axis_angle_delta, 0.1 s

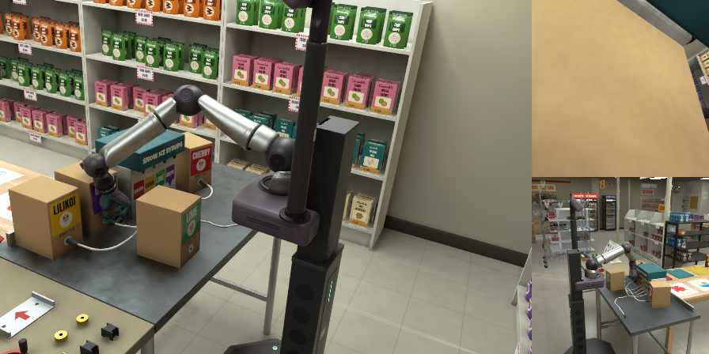R 576 211 46, 14 23 -96, -24 -93 -26, 11, tips 12 36 123, 23 61 125, 5 63 124, -10 43 56, -22 41 51. Base. Camera -470 1264 885, 38 -83 -41, -89 -45 9

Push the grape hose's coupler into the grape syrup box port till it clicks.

position: 2.1 0.1 0.3; rotation: -0.02 -0.99 -0.15 2.3; gripper: 0.0; thumb: 0.6 2.6 -1.1; index: -0.2 -1.4 -0.5; middle: 0.1 -1.4 -0.5; ring: 0.0 -0.1 0.0; little: 0.1 0.0 0.1
base: 0.0 0.0 0.0
